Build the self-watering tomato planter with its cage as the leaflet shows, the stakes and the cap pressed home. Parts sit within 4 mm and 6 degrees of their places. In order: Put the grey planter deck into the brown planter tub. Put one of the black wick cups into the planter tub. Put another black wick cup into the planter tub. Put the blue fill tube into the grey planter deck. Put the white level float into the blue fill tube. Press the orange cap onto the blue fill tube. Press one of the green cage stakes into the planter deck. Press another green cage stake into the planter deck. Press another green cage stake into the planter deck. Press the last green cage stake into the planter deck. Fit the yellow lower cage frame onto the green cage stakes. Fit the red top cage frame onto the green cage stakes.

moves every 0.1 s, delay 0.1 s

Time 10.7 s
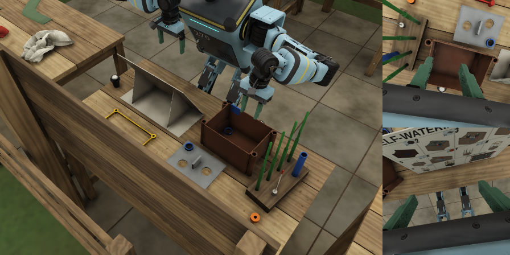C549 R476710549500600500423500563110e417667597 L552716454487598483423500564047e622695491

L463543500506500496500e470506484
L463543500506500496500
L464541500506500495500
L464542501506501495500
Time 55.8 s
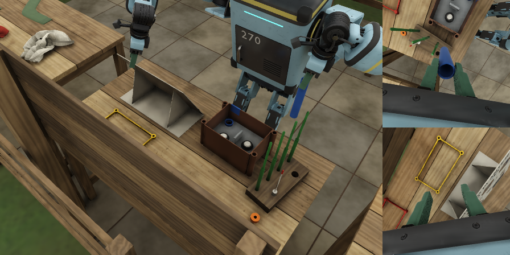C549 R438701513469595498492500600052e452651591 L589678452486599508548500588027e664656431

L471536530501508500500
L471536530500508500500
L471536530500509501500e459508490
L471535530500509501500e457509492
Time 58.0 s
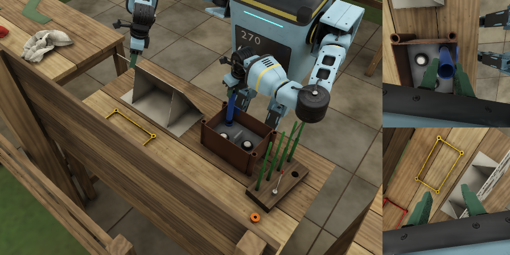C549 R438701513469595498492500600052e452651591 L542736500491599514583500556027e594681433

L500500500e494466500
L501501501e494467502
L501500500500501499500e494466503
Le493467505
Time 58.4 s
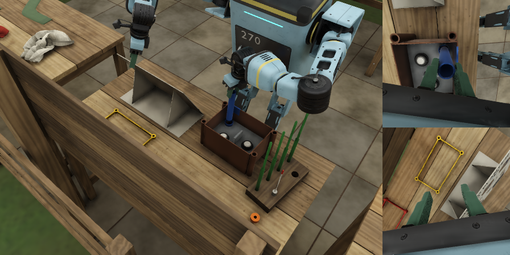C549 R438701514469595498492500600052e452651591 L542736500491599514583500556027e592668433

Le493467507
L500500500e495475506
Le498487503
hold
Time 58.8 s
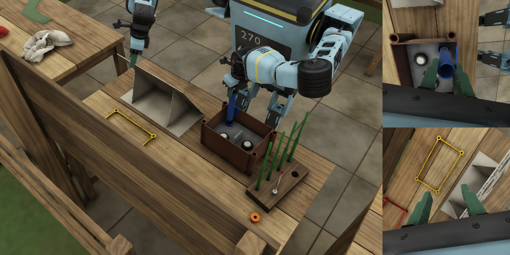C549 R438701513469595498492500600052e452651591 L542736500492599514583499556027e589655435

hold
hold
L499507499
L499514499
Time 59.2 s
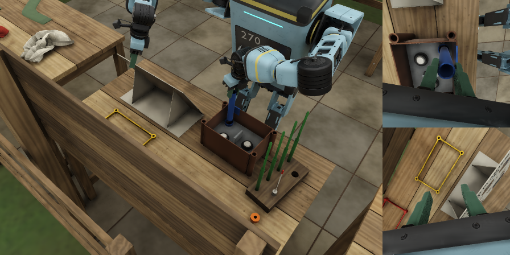C549 R438701513469595498492500600052e452651591 L542736499492599514583499556027e589655435

L499517499
L499517500
L500523500
L501528500
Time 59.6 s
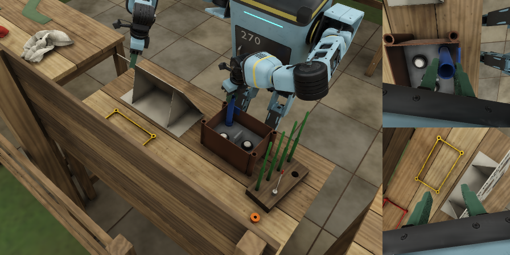C549 R438701513469595498492500600052e452651591 L541744499492599514583499555027e588659436

L501529500
L501527501e494515503
L500520501
L500513500
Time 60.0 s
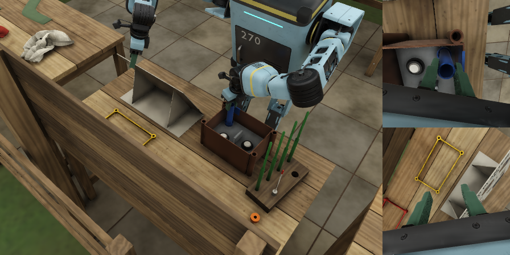C549 R438702513469595498492499600052e452651591 L542755499492599514583499556027e586667436

hold
L500502500
hold
hold
L500500500500500500512
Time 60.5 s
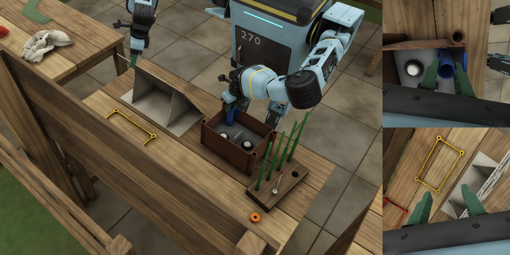C549 R438701513469595498492500600052e452651591 L542758499492599514583499556027e585669437

hold
hold
hold
hold
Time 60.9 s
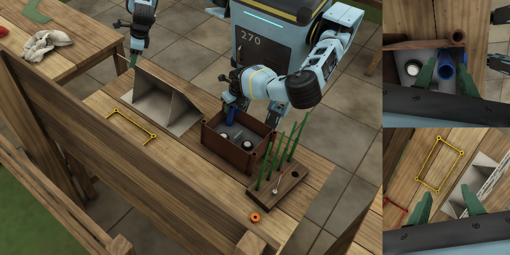C549 R438701513469595498492500600052e452651591 L542758499492599514583499556039e585669437

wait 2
L500491500
L501481498
L504474490499500500500
L508472481
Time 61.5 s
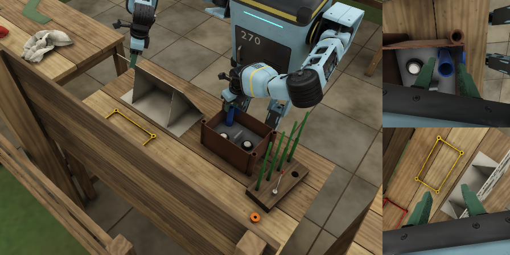C549 R438702513469595498492500600052e452651591 L542755499492599514583499556039e586667436

L513472469499501499500
L517473459499502499500
L519472455499502499500e547476486
L519472456498502499500
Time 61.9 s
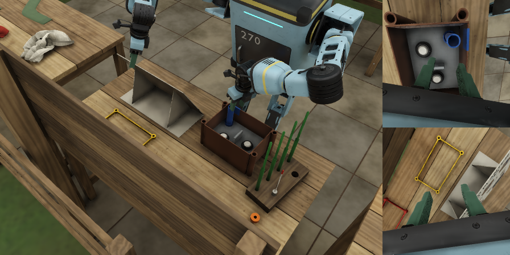C549 R438702514470595498492500600052e452651591 L547742487492599512584500555039e600657430

L519472456498502499500
L519473456499502499500
L518473456499502499500
L518472455498501498500e542489500
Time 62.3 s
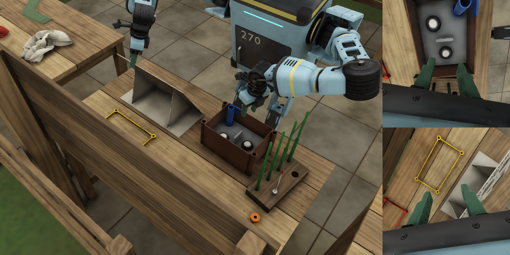C549 R438702514470595498492500600052e452651591 L554731470493599511585500552039e621650426

L519472455498501498500e538489503
L519473456498502499500
L519472456499502499500
L519471455499502499500
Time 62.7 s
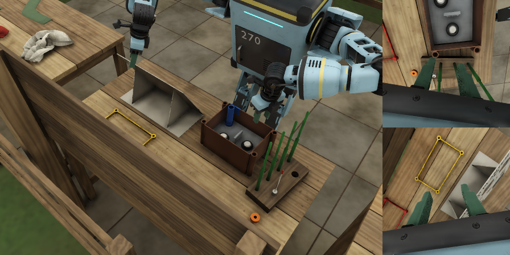C549 R438701514469595498492500600052e452651591 L563718449494599509587500550039e639646427

L519472456498502499500
L519473456e520496506
L519477455499501498500e515496505
L519483455499502498500e511500503
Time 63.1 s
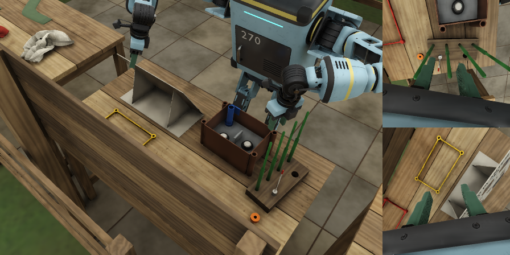C549 R438701513470595498492500600052e452651591 L572706430495600508588501548039e650646429

L518504459498502499500e508508500
L515525466e505513498
L509542479e503516497
L504551491e499517496
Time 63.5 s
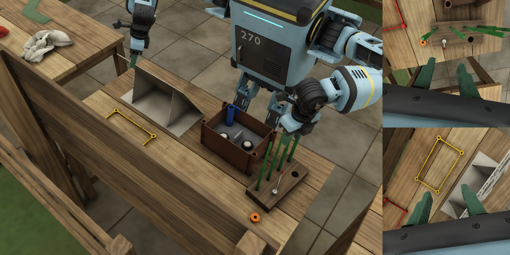C549 R438702513470595498492499600052e452651590 L579704414497600506589500545039e655648429

L501555499500501500500e496518495
L499550501e493517495
L499538501e494513496
L500524500e496507498
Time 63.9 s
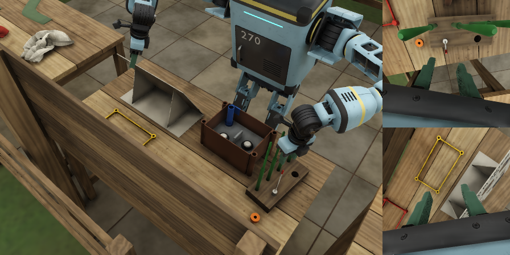C549 R438702513470595498492499600052e452651590 L581729410497600507589500545039e653656427

L501513501
hold
hold
L500500500
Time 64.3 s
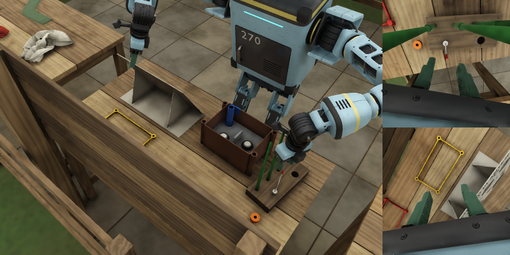C549 R438701513469595498492500600052e452651591 L581735410497600506589500545039e652658427

L500501500500500500489
L500506500
L500513500
L501523501
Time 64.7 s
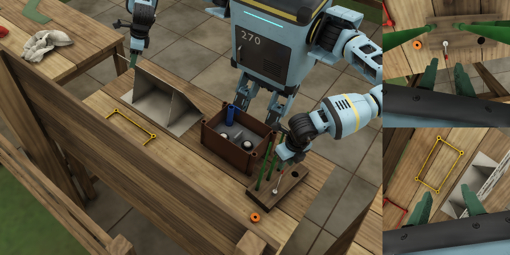C549 R438701514469595498492500600052e452651591 L581736410497600506589500545028e652658427

L500528501
L500525501
L500517500
L500508500
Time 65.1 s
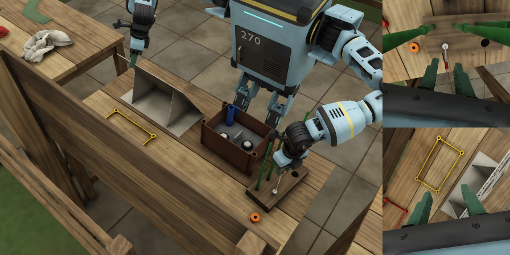C549 R438702513469595498492499600052e452651591 L581746410497600506589500545028e650662426

hold
L500500500
hold
L500500500500500500472
L501500499
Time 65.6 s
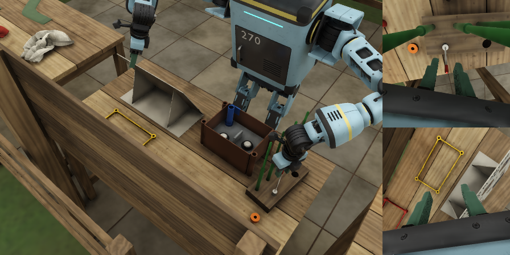C549 R438701513469595498492500600052e452651591 L581749410497600506589500545028e650663426

L502499499
hold
hold
hold
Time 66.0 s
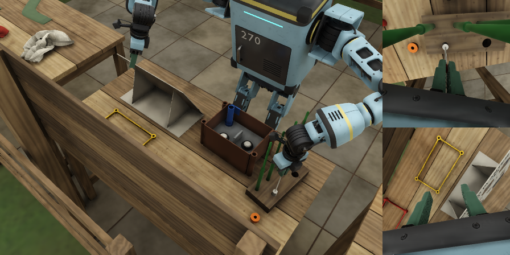C549 R438701513469595498492500600052e452651591 L581748410497600506589500545004e650663426

hold
hold
L500492500
L500481500
L500467500500500499500e505485503
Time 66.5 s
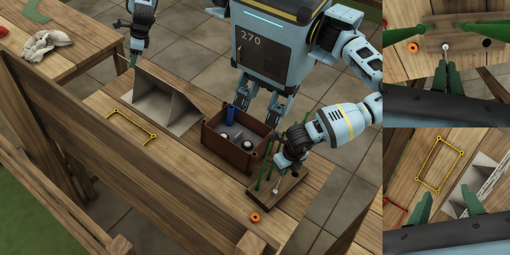C549 R438702513470595498492500600052e452651591 L581748410497600506589501545004e650663426

L500456500e507481504
L500448499e506481504
L499448501e506483504
L494447506e502481504
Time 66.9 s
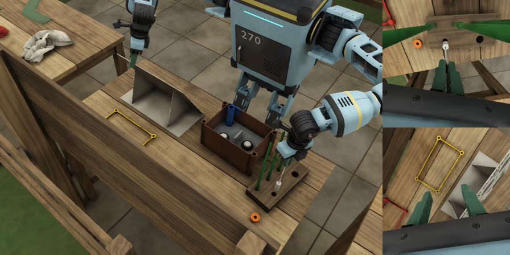C549 R438702514470595498492499600052e452651590 L581730410497600506589500545004e653656428

L488450513e496480503
L480459523500501499500
L473470531500502499500
L468482536500502500500
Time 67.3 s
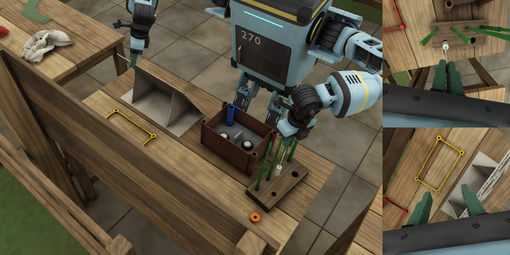C549 R438701514469595498492500600052e452651591 L576709416497600506590500544004e652648429

L466492539500502500500e470487498
L465498543500502500500e466486499
L467500544500502500500e465486501
L470500546500502501500e466489502
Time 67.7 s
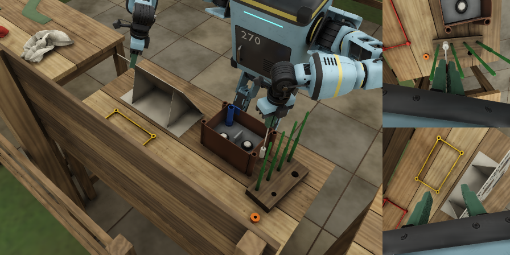C549 R438701513469595498492499600052e452651590 L562704433499600505591499542004e638642428

L473500548501502501500e466490504
L478501549501502500500e466491505
L481499550500502500500e468489507
L486501552500502500500e467490509
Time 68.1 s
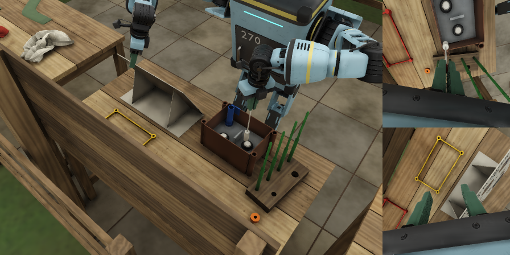C549 R438701513469595498492500600052e452651591 L550703453499600505592499539004e623637430

L488499553500502500500e467488512
L491500553501502500500e468489513
L494500553501502500500
L495500552501502500500
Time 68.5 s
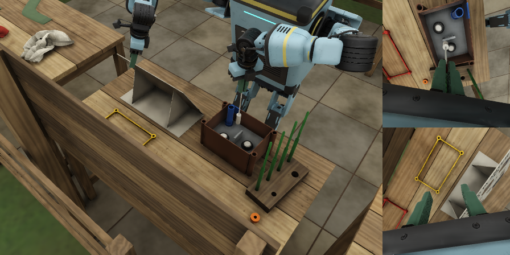C549 R438701514469595498492500600052e452651591 L545704475499600505593499536004e609632435

L495499547500502500500
L496500537500502500500
L497500525e484492513
L499500512e493495507
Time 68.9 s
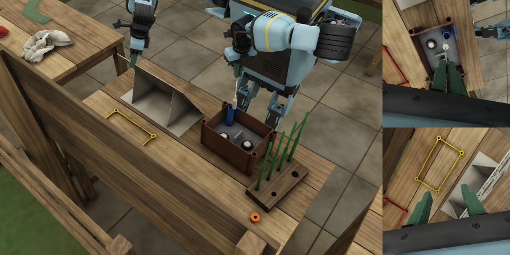C549 R438701514469595498492500600052e452651590 L543704495500600505594498534004e596629442

hold
L500500500
hold
L499501500
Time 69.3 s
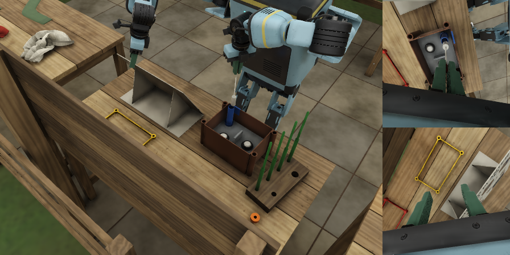C549 R438701513469595498492500600052e452651591 L543704499500600505594498533004e594627444

L498505502500500501500
L497510504500500502500
L498513503
L499516501
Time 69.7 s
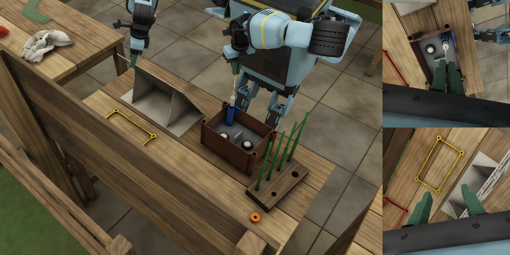C549 R438702513469595498492500600052e452651591 L542706499499600505594500534004e592628444

L500521501
L501526501e490510501
L500531500e489511501
L500535500
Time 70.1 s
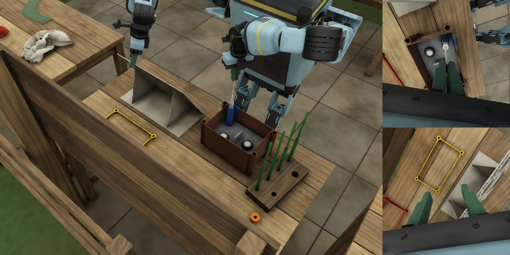C549 R438702513469595498492500600052e452651591 L542715500498600505594500534004e589632444

L500537501
L500537501
L500536500
L500537500e487519502
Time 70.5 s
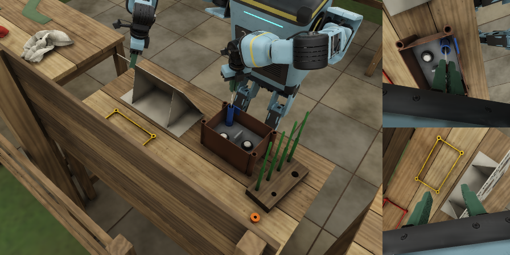C549 R438702513469595498492500600052e452651591 L541729500499600505594500534004e583640444

L500535501e488518503
L500531501e490519502
L500523501e493515501
L501515501
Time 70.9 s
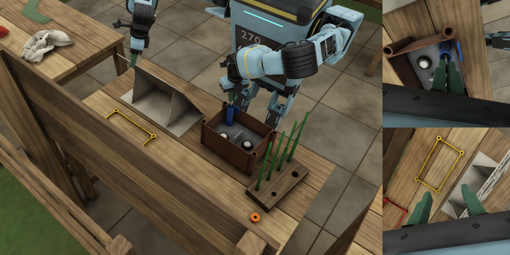C549 R438701513469595498492500600052e452651591 L541746500499600504594500534004e578649445

L500507501
hold
hold
hold
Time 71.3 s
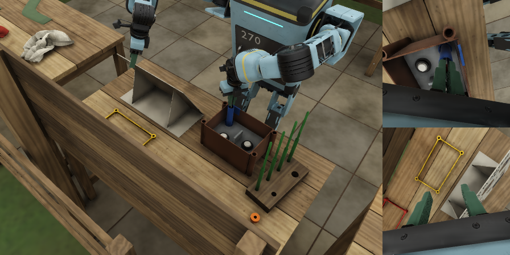C549 R438701513469595498492500600052e452651591 L541750500499600504594500534004e576651445

L500500500501500501514
hold
hold
hold
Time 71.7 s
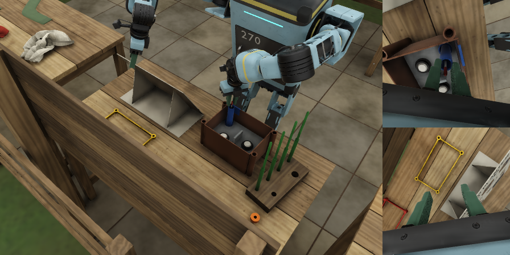C549 R438702513470595498492499600052e452651591 L541750500498600505594500534018e577651445

hold
hold
hold
hold
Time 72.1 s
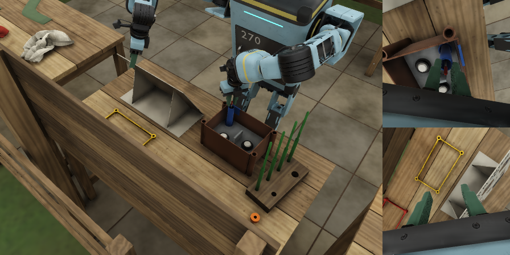C549 R438701513469595498492500600052e452651591 L542750500498600505594500534018e577651445

hold
hold
hold
hold
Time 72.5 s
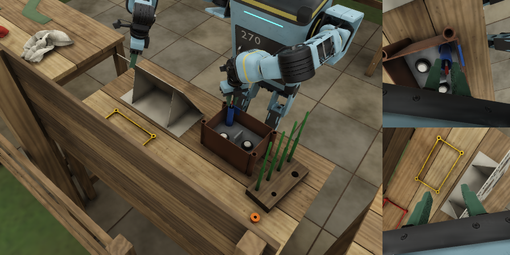C549 R438701513469595498492500600052e452651591 L542750500498600505594500534018e577651445

hold
hold
hold
hold
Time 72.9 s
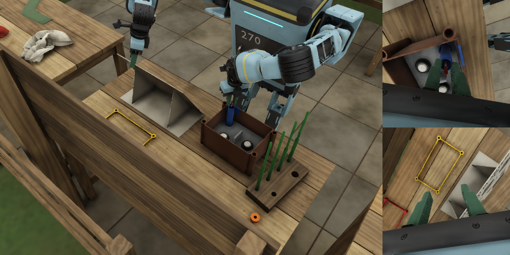C549 R438701513469595498492500600052e452651591 L542750500498600505594500534018e577651445

L500491500500500500536
L500482498
L499479489500497500500
L497480477500493500500
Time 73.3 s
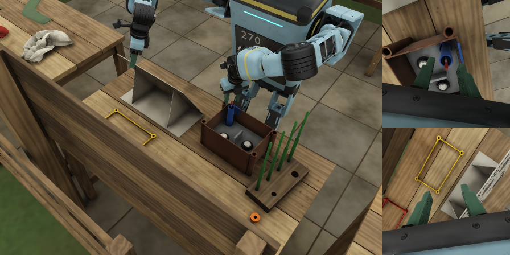C549 R438701514469595498492500600052e452651591 L541745499498600505594500534048e578649444

L496484462501488501500
L494487449501483502500e537491479
L494489444501482501500e537494481
L494488444501482501500e535497484
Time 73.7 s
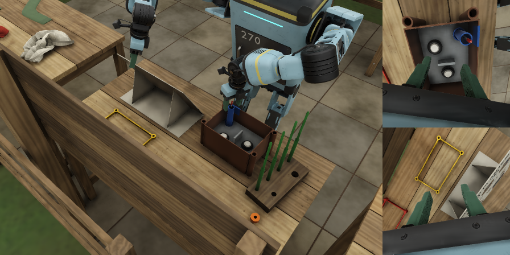C549 R438702513470595498492500600052e452651591 L540738481495600506585502552054e590645437

L496488445501482502500e533499486
L497489445501481502500e531500488
L500489444501481502500e530501490
L502487443501482502500e529500492
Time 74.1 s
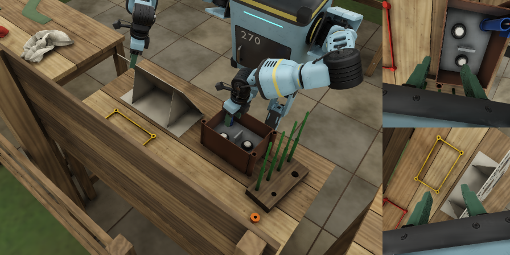C549 R438702514470595498492499600052e452651590 L538733458490599506568502574054e605644431

L506489445501481501500e528501493
L509488446501481501500e527503494
L511487446501481502500e527501496
L515489447501482502500e525501497
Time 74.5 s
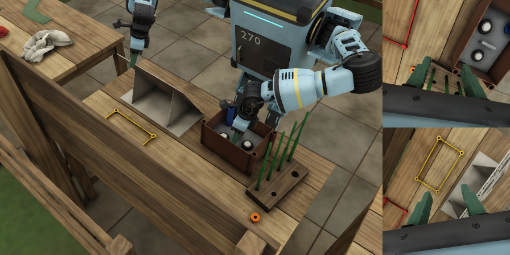C549 R438701513469595498492500600052e452651591 L540728437487599505548502588054e618645428

L518488447500482502500
L520488448500482502500
L521490448501481502500e522512496
L522496449501482501500
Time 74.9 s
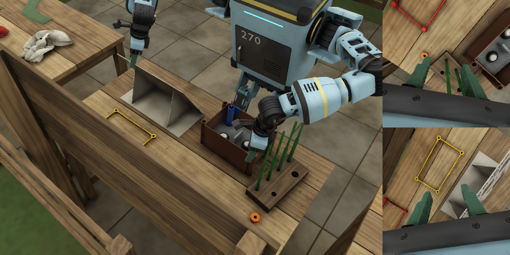C549 R438702513470595498492500600052e452651591 L548722414482598502522502598054e629646426

L522510452501483501500
L518523458501485502500
L513540471500490501500
L507550484500494500500e494522497
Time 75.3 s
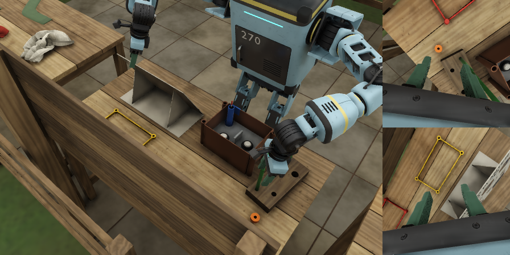C549 R438701514469595498492500600052e452651591 L557726393480598500497499600054e635653425

L502556495e489523497
L500556500e488526498
L500557502e487529499
L499555501e486529500
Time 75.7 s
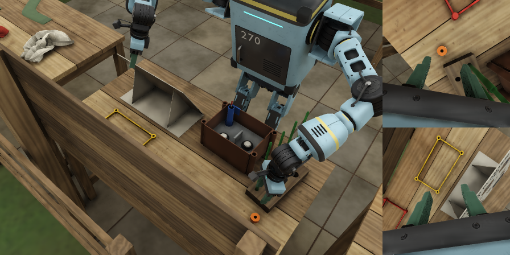C549 R438701514469595498492500600052e452651591 L559752389480598499491499600054e630664423

L500556501500500501500e485532501
L500552501e486532503
L499539501e488525504
L500527502
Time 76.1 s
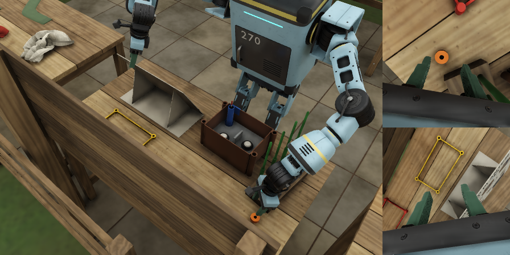C549 R438701513469595498492500600052e452651591 L559775389479598499491499600054e624677424

L500513500
hold
hold
hold
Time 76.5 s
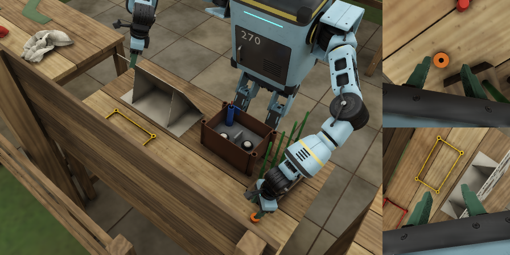C549 R438701513469595498492500600052e452651591 L559780389479598499491499600054e622682425

L502507498
L503515497
L503526497
L502531497
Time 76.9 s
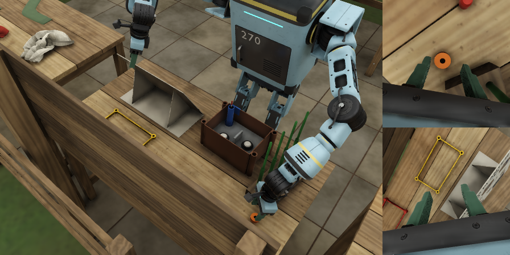C549 R438702514469595498492500600052e452651591 L560783388479598499491500600054e621685426

L502529499
L501520499
L500510500
hold
